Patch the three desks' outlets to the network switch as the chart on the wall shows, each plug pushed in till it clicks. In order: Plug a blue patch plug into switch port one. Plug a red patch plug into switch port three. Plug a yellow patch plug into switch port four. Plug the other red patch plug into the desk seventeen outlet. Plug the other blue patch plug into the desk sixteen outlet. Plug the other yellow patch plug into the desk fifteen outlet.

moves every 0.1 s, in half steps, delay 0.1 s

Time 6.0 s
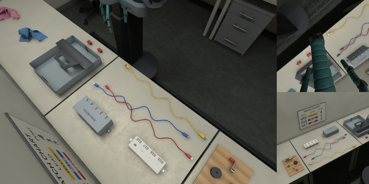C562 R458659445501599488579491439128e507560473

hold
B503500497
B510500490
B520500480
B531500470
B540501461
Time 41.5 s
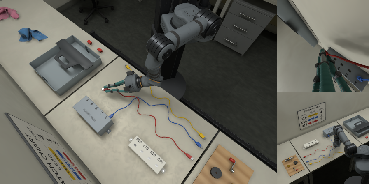C562 R446709367406534496534594501018e515625370

R501498474498462500500e451504548
R499498474498460500500
R499500474500460500500
R501500474500460500500
R501498474500462500500
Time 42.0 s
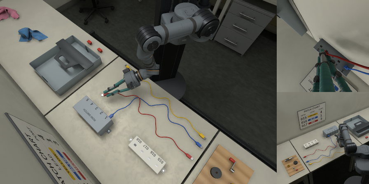C562 R447709359413534464532594513018e502625384

R497504472500460500500
R495508470500460500500
R490514467498462500500
R488518467500466500500
R491518475500476500500
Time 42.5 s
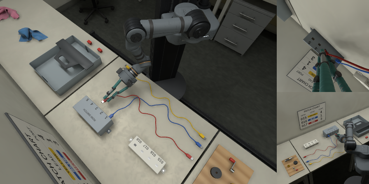C562 R446711351430533437526594521018e487628396

R494512487502484500500
R497506494
hold
hold
hold
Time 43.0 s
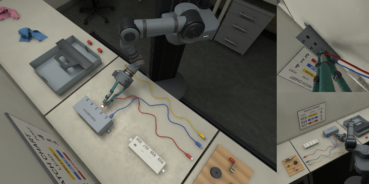C562 R445713348437534430523594525018e484629398

hold
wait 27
R498500496
R495500491
R493500489
R495500489
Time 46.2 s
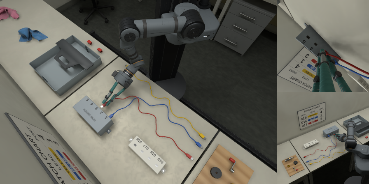C562 R444713347437534430523594525018e485629396

R495500493
R493502495
R494504497
R494504497
R493500495
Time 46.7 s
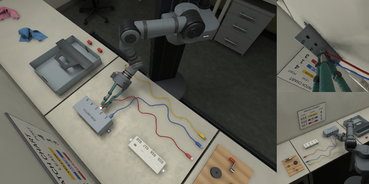C562 R443714345437534430523594525018e485630395

R491498493502502500500
R488500487
R486500484
R484498482
R479498478
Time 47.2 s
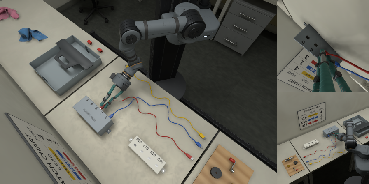C562 R442714344437536431525593526018e485628393

R480500480
R486500486
R491500491
R495500495
R498500498
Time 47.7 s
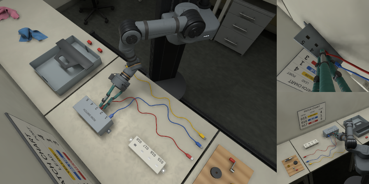C562 R440714343437536431525593526018e485628392

R500500502
hold
hold
hold
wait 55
R502500502500500500514
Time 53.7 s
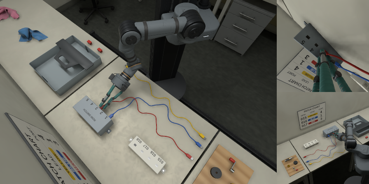C562 R441714343436535431524594525018e485629393

hold
hold
hold
R500500498
hold
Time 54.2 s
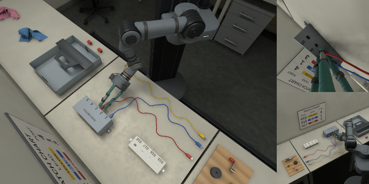C562 R441714343436535431524594525032e485629393

R500496500
R502488504
R507478507500502500500
R514464518500506500500
R521460528500512500500
R523474538500524502500
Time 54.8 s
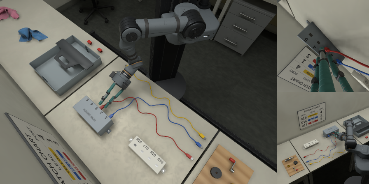C562 R443708346434535433525594525032e488622394

R525492545500534502500
R526502549498538500500
R526506551498540500500
R526508553500540502500
R526508553502540502500
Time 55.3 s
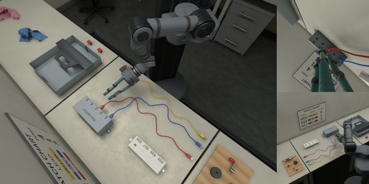C562 R450706359417535456531594516032e503623387

R526508553500542502500
R528506553500542502500e566510444
R530506553500542500500e562508442
R528508551500542500500e556506447
R528508553500542500500
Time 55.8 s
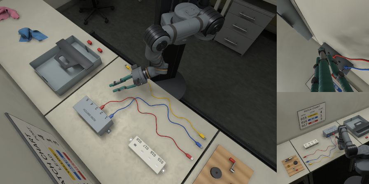C562 R457708373407534488534594504032e518625374

R530506553500542502500
R530506551500542502500
R532508553502542500500
R532508553502542500500
R532508553500542500500
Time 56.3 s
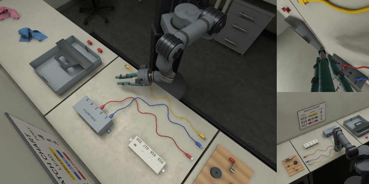C562 R465710387409534522533594492032e529626364

R532508553500542500500
R532508553500540500500
R532508551500540500500
R530510551500540500500
R530518549500538500500
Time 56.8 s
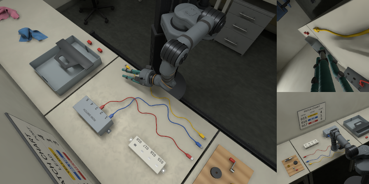C562 R474712400423534554527594480032e531628360

R527524545500534500500
R522520534500526500500
R514512520500516500500
R507506509500508500500
R502502502
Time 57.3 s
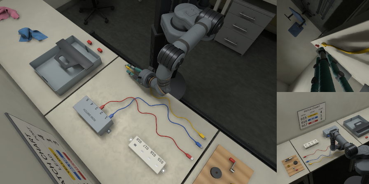C562 R480716410438533571522594475032e528632359

hold
hold
R497502506500500500495
R492504515
R487510524
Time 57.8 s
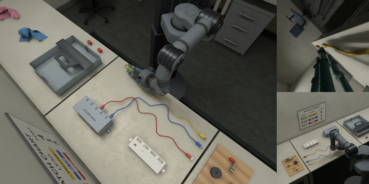C562 R479716410438533571522594475028e527633360

R485516530498500498500
R487518528
R490518519
R495516509
R498510500500498500482
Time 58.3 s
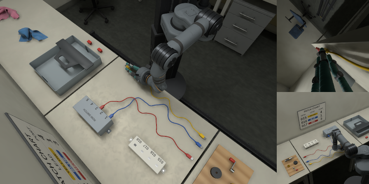C562 R476721417439535571522594474027e522636364

R500504498
R500502500
hold
hold
hold
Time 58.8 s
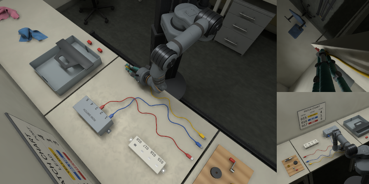C562 R476722417438534571523594474018e522637364

hold
hold
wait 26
R498488496500498500500
R493474491500492500500
R486458480500484500500
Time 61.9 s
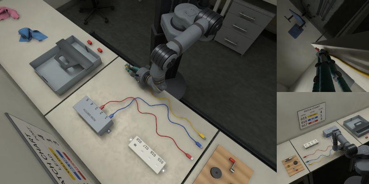C562 R475720416437535570523594474018e523634364

R478448470500474500500
R474456463502468500500
R471474459502466502500
R471488455500464502500
R470496453500462502500
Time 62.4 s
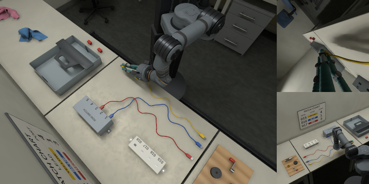C562 R469710407421534551529594481018e525625367

R471498455500462500500
R471500455500462500500e480504522
R473500455500462500500
R473500455500462500500
R473498455498462500500
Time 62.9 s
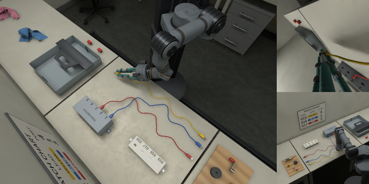C562 R461710395408534521533594493018e520626374

R473498455498464500500
R471498455500462500500
R471498455500462500500
R473498457500462500500
R473498457500462500500
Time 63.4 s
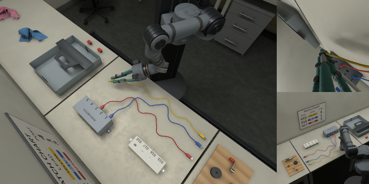C562 R454709382407534489534594504018e510626386

R473498457500462500500e433502562
R473498457498462500500
R473498455498460500500
R473498455500460500500
R473502455500460500500
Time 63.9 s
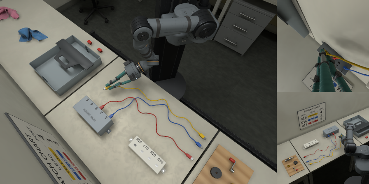C562 R447709370416533458530594515018e494627400

R468508451500462500500
R466516452500464500500
R468520453502468500500
R476518467502476500500
R484512480502486500500
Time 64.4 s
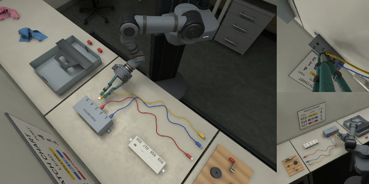C562 R439712357433533434523595523018e482629406

R491504491
R498500498500498500500
R498500502
hold
hold
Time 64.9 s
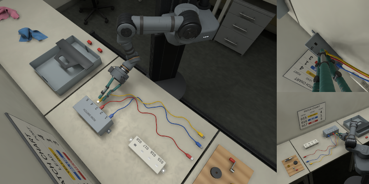C562 R438713356436533431522594524018e481630406

hold
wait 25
R497500494
R495500489502500498500
R494500485
R494498487
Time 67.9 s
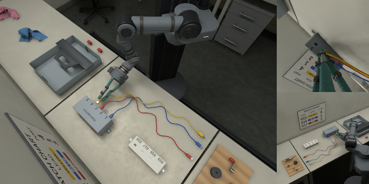C562 R437713354436534431523594525018e481629404

R495500491
R493502495
R494504497
R494504497
R493502495
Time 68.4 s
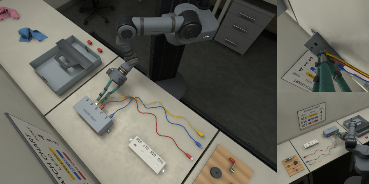C562 R435714352436534431523594525018e481629402

R493498493
R489498489
R486498484
R484500482
R482500480
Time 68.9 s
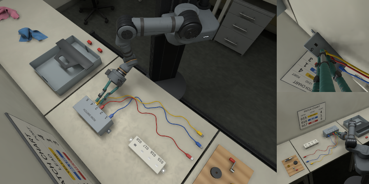C562 R434713351436535431524594525018e481628400

R482500480
R488500485
R491500489
R495500495
R500500498
